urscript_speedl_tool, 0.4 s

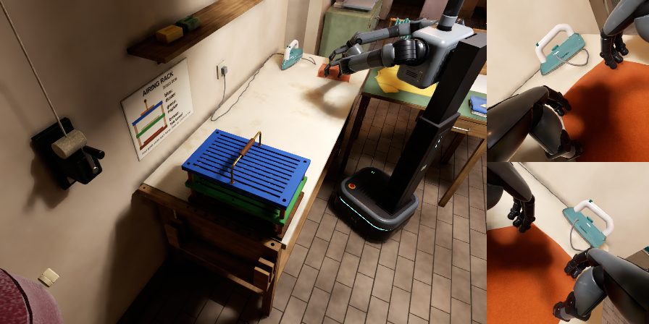R 678 1006 2093, -1 100 0, -97 -1 25, 59, tips 17 9 124, 27 85 125, 6 85 125, -16 85 121. L 617 1009 1931, 0 100 0, 89 0 -45, 60, tips 17 -8 124, 27 -85 125, 6 -85 125, -16 -85 121. Base. Camera 1885, 0 69 73, 100 0 0

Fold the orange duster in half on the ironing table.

speedl(in_tool([-0.001, -0.001, 0.035, 0.00, 0.00, 0.00]), a=5) # right
rq_move(96) # right
set_thumb([0.000, 0.000, 0.000]) # right
set_index([0.000, 0.000, 0.000]) # right
set_middle([0.000, 0.000, 0.000]) # right
set_ring([0.000, 0.000, 0.000]) # right
speedl(in_tool([0.000, 0.002, 0.036, 0.00, 0.00, 0.00]), a=5) # left
rq_move(95) # left
set_thumb([0.000, 0.000, 0.000]) # left
set_index([0.000, 0.000, 0.000]) # left
set_middle([0.000, 0.000, 0.000]) # left
set_ring([0.000, 0.000, 0.000]) # left
set_base([0.000, 0.000, 0.000])
